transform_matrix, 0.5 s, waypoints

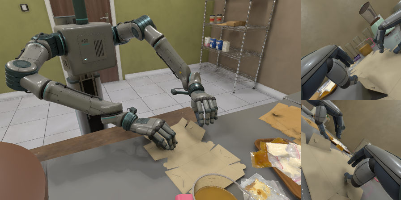R 735 -53 25, 55 27 -79, 71 35 61, 27, tips 15 28 121, 21 70 123, 4 70 122, -12 70 120, -28 72 108. L 764 84 63, 54 -40 -74, -60 43 -67, 32, tips 11 -23 122, 21 -70 123, 4 -70 122, -12 -71 120, -28 -72 107. Camera 1075 -398 446, -69 56 -46, 64 77 -4
right matrix: -0.445 0.708 0.549 0.735 0.896 0.354 0.269 -0.053 -0.004 0.611 -0.791 0.025; gripper: 0.027; thumb: 0.015 0.028 0.121; index: 0.021 0.070 0.123; middle: 0.004 0.070 0.122; ring: -0.012 0.070 0.120; little: -0.028 0.072 0.108
left matrix: -0.586 -0.602 0.542 0.764 -0.810 0.431 -0.398 0.084 0.006 -0.672 -0.740 0.063; gripper: 0.032; thumb: 0.011 -0.023 0.122; index: 0.021 -0.070 0.123; middle: 0.004 -0.070 0.122; ring: -0.012 -0.071 0.120; little: -0.028 -0.072 0.107

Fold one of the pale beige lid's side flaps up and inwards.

right matrix: -0.447 0.711 0.544 0.735 0.895 0.357 0.268 -0.053 -0.003 0.606 -0.795 0.017; gripper: 0.047; thumb: 0.015 0.009 0.124; ring: -0.012 0.071 0.120
left matrix: -0.587 -0.607 0.535 0.751 -0.809 0.430 -0.400 0.042 0.012 -0.668 -0.744 0.047; gripper: 0.030; thumb: 0.017 -0.025 0.122; middle: 0.004 -0.070 0.123
